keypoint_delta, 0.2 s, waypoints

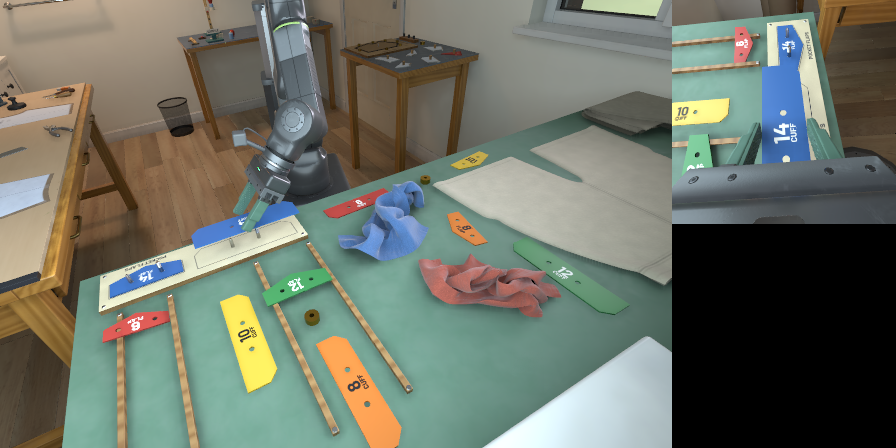R -224 432 596, -60 74 -30, -45 0 89, 57. Base. Camera 1302, -5 61 79, 100 8 0

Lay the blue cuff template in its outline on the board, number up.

R486517509495501508502500494
